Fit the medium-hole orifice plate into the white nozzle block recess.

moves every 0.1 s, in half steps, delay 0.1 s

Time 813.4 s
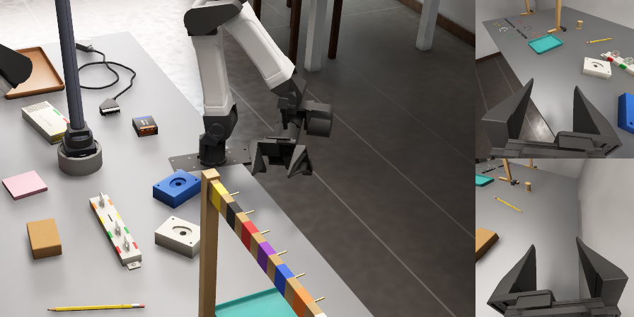C533 R366729539549540423430465438075 L526731591482543412407521530075

hold
L489500497502506496500
L469500493503514489500
L441496483504532472500
L416492471502550452500
L401492466500564441500
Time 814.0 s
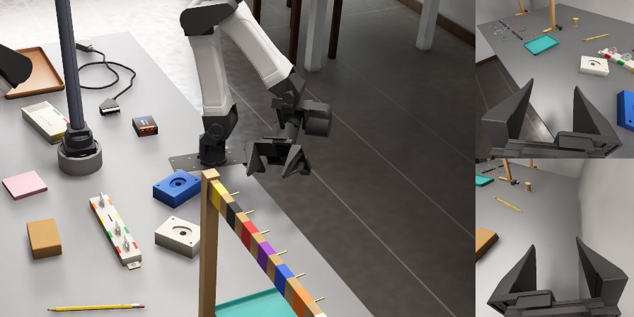C533 R366729539549540423430465438075 L521730589478545414412528538075

L400490465497568438500
L400488465493572436500
L399490468489574434500
L401496469486578437500
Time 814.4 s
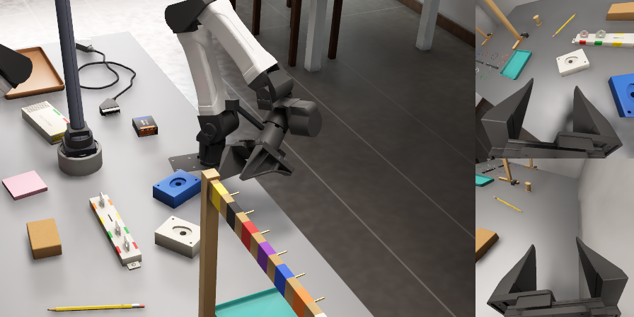C533 R366729539549540423430465438075 L502729583461555426449554567075

L405504468485578440493
L409506469483580443500
L412506475481584444494
L416506480478586447500
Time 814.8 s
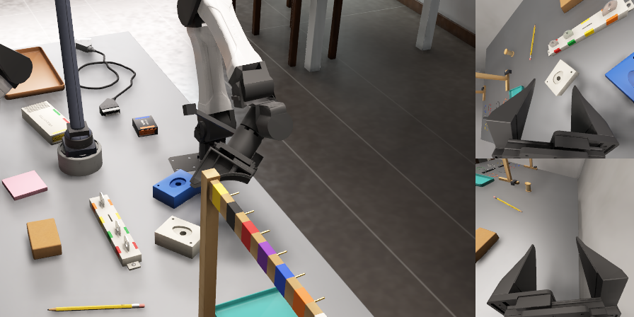C533 R366729539549540423430465438075 L483729577451566443509569572068

L422506480474588448494
L430510480470590449500
L436512480468590451494
L443514482468588453500
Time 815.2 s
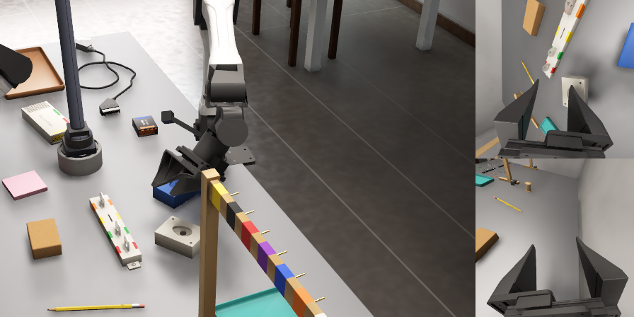C533 R366729539549540423430465438075 L468730572447575460564566538056

L448516485465590456497
L454518488464592457500
L459520488462592459500
L464522487460590463500
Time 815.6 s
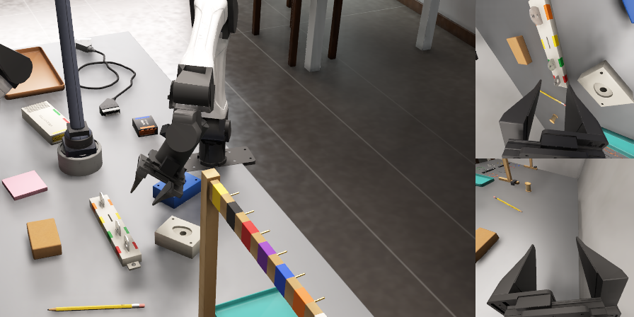C533 R366729539549540423430465438075 L458733569450582472586546479047

L469522485455590466500
L476524489459584470500
L486528497467572476500
L494528500478552482500
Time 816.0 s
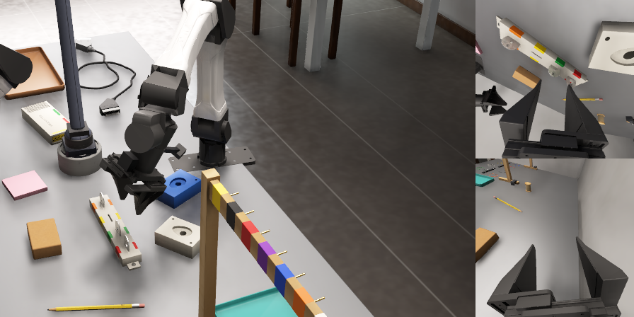C533 R366729539549540423430465438075 L452737567454585477565515426047

L500526503486536485500
L500520503492522491500
hold
hold
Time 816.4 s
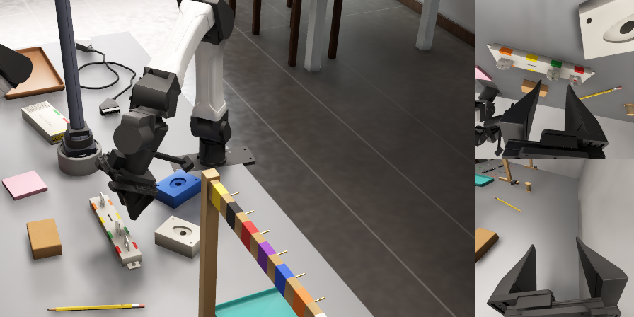C533 R366729539549540423430465438075 L452739567455587478544501410047

hold
L494518503
L487526504500500500500
L480536502499500501500
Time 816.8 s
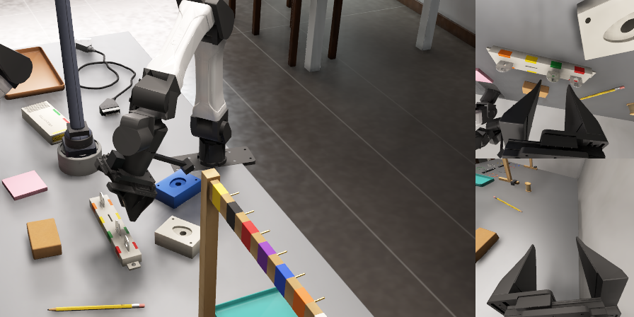C533 R366729539549540423430465438075 L451741567455586478543500410047

L479540501497500503500
L482540498497502503500
L486536499
L492530500500500500500
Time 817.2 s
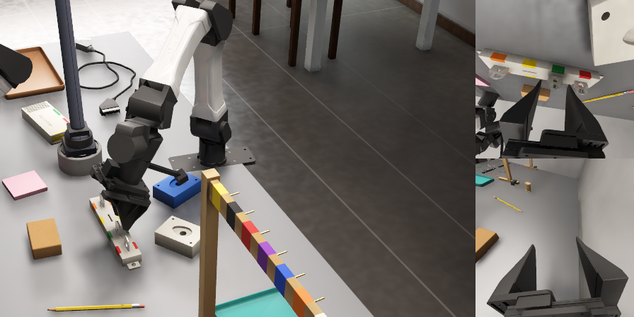C533 R366729539549540423430465438075 L448746567453585476543499410047

L494524503500500500500
hold
hold
hold
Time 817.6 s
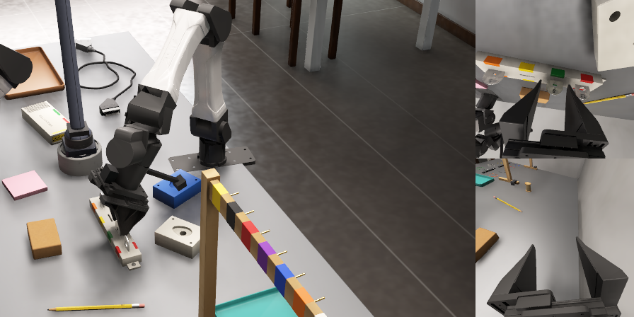C533 R366729539549540423430465438075 L447748566452584475542498409047

L498510504501500499480
hold
hold
hold
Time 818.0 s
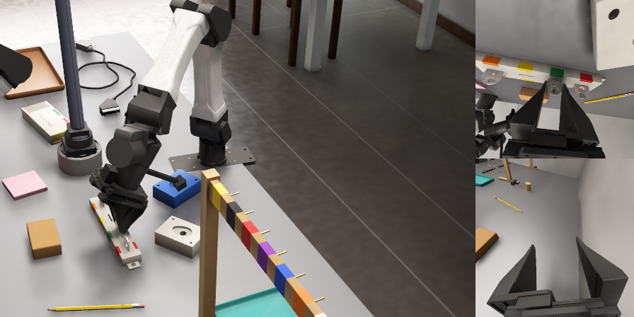C533 R366729539549540423430465438075 L447748566452584475542497409029

hold
L498512507504500499497
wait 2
L498496504500500500500
L497484503499500501500
L497476503
L497466500
L496454498
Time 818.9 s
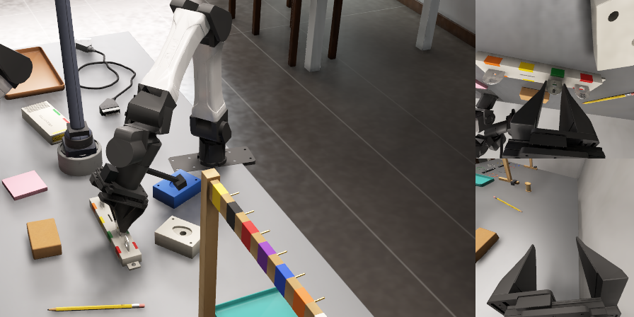C533 R366729539549540423430465438075 L447748566452584475542498409029

L494448497499498501500
L500462494504490502500
L509478495514476501500
L517486495530458500500
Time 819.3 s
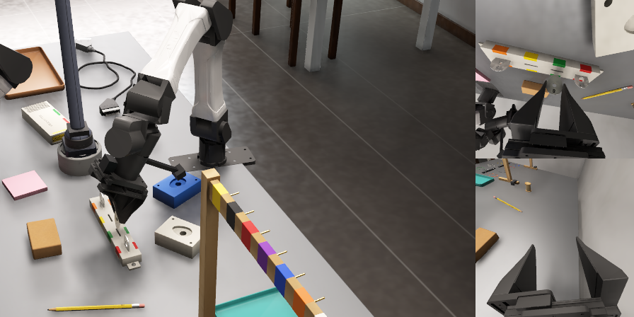C533 R366729539549540423430465438075 L447742566453585476546500411029

L526490493542440502500
L536492492549430503500
L541494495552426504500
L545492496551426502500
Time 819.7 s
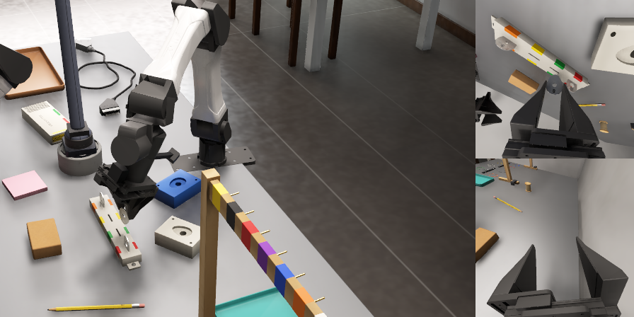C533 R366729539549540423430465438075 L452740566459590483574521436029

L550492495549428503500
L555492495548426502500
L558494493548426502500
L557496494548426502500
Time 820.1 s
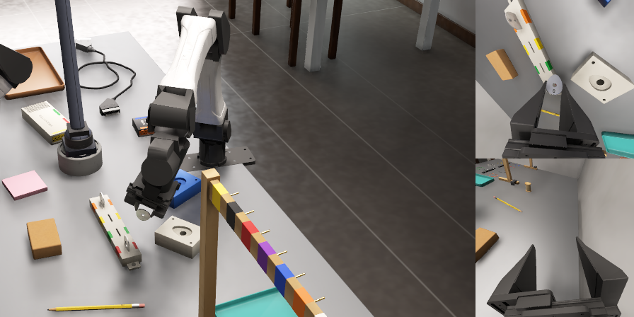C533 R366729539549540423430465438075 L462739565465593493593534486029

L557498494548426502500
L554498494547424501500
L548498494547426501500
L543500493547424501500
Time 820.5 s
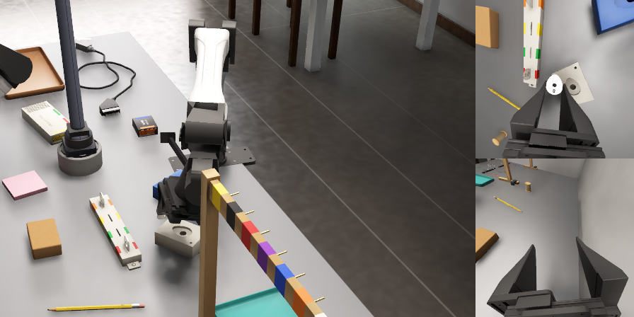C533 R366729539549540423430465438075 L472739565466594503589531533029

L537500493547428501500
L528500496543436499500
L520500495535448500500
L510500496525462501500
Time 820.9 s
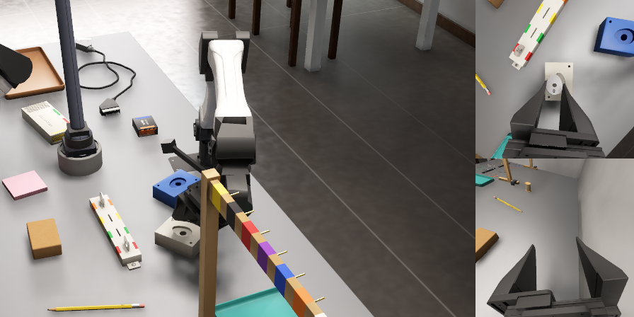C533 R366729539549540423430465438075 L480739564463592515561512578029

L506500497515476502500
L503500497
L500502497504494502500
hold
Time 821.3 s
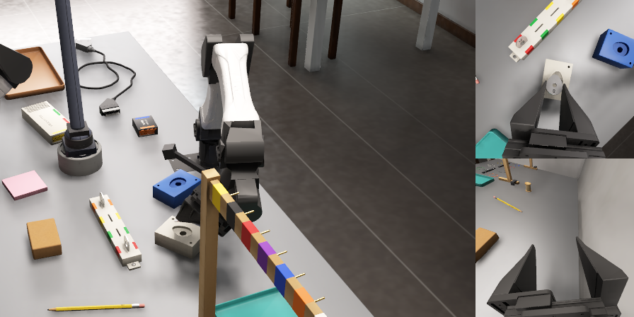C533 R366729539549540423430465438075 L481739564461591517551505586029

hold
L497510503504498502500
L495522507503500500500
L497532511504500499500
L498536513
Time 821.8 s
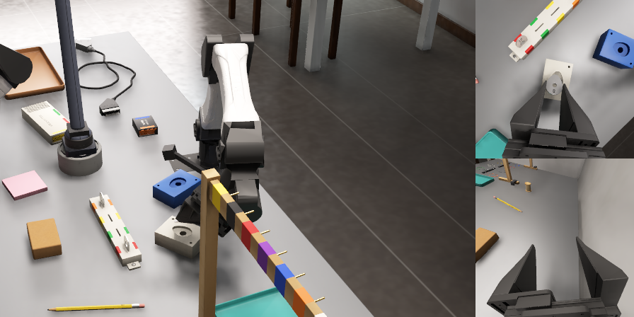C533 R366729539549540423430465438075 L480740564461591517551505586029

L500534511506498497500
L500532511
L500528508506498497500
L498524507
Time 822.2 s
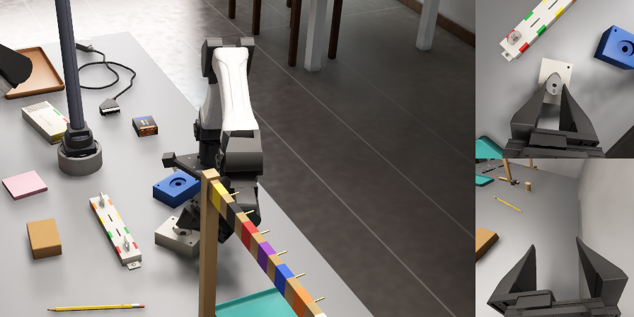C533 R366729539549540423430465438075 L481745566462591518550504586029

L498522504
L500522506
L500520506
L497518506
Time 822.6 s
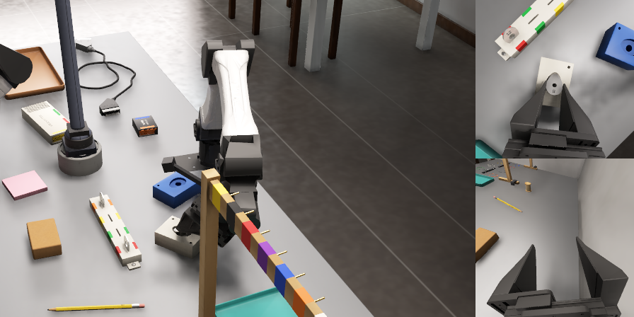C533 R366729539549540423430465438075 L480747566462591518550503587029

L498518504
L500518506
hold
hold
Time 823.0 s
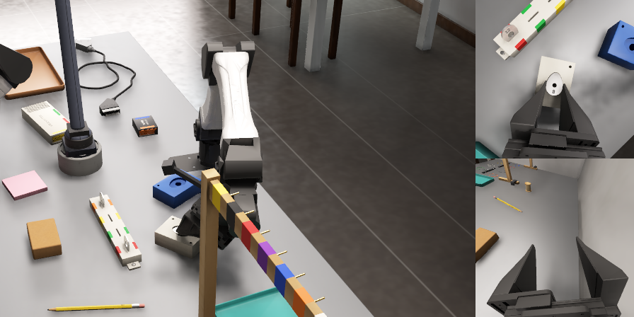C533 R366729539549540423430465438075 L481749566462591518550503587029

hold
L500512506506500497508
hold
hold
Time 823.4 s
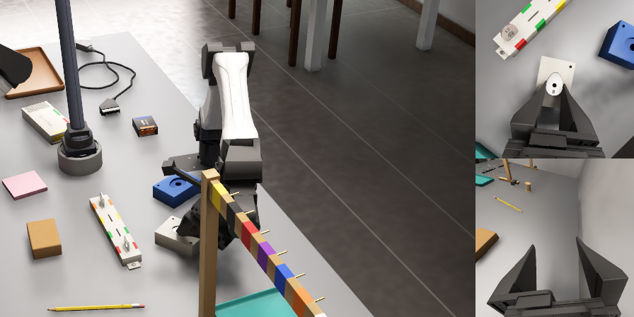C533 R366729539549540423430465438075 L480749566462591518550503587037

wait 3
L493500510503500500478
L487492512503500500463
L484492512501500501500
L486494505497500500500
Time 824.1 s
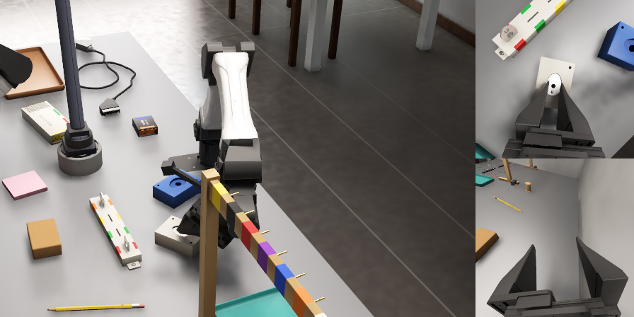C533 R366729539549540423430465438075 L480749566462590519549502587010

L490500501497500500500
L492508500499500501500
L494512500
L496514501
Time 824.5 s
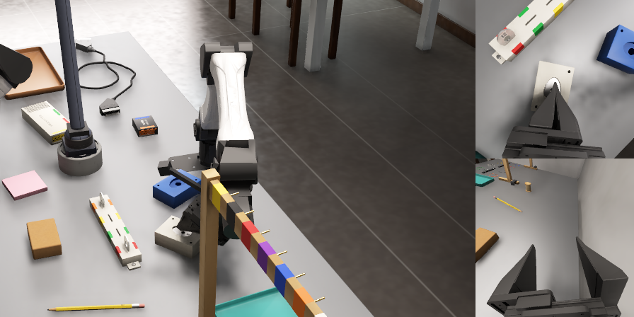C533 R366729539549540423430465438075 L478750567462590520550502587000

L496516501
L496514501
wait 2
L499492499499500499500
L500468497496498496511
L506438497488496492500
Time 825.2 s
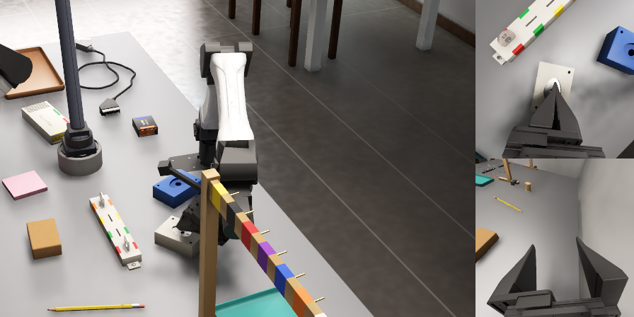C533 R366729539549540423430465438075 L478749568461590520550502587000

L511412498479496489540
L514408501476494489538
L513422505479494489526
L511446506
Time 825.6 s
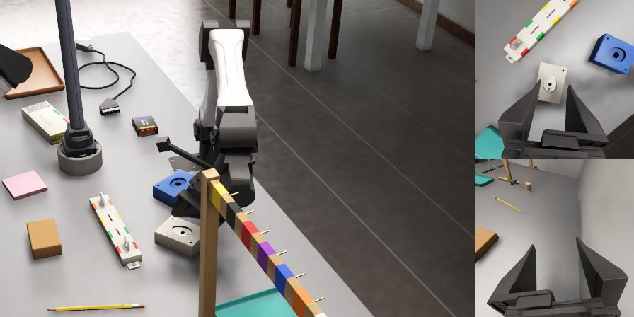C533 R366729539549540423430465438075 L480736568466593510547508588059

L511466506492496494500
L510480502
hold
hold
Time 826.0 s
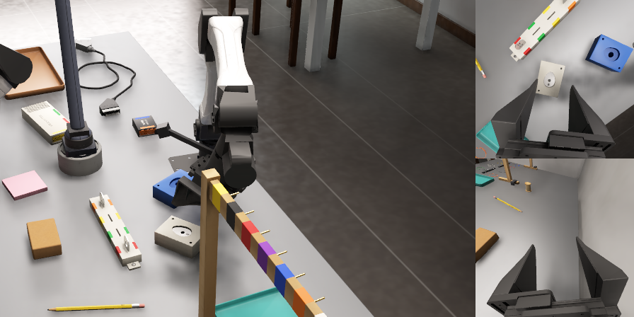C533 R366729539549540423430465438075 L481732569468594506547510588060

hold
hold
hold
hold
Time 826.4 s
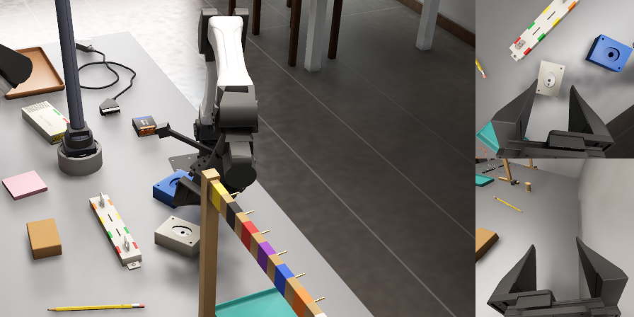C533 R366729539549540423430465438075 L481732569468594506547510588060

hold
hold
hold
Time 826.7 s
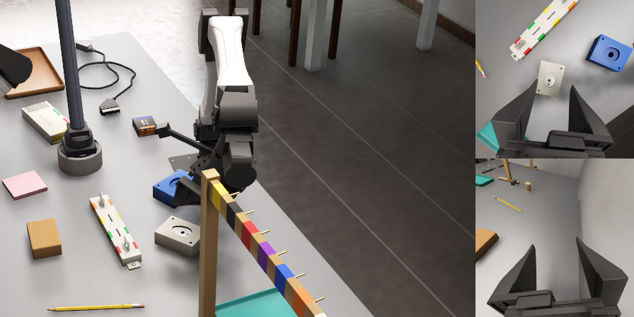C533 R366729539549540423430465438075 L481732569468594506547510588060

hold
hold
hold
hold
hold
hold
hold
hold
hold
hold
hold
hold
hold
hold
hold
hold
hold
hold
hold
hold
hold
hold
hold
hold
hold
hold
hold
hold
hold
hold
hold
hold
hold
L504490502
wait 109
done
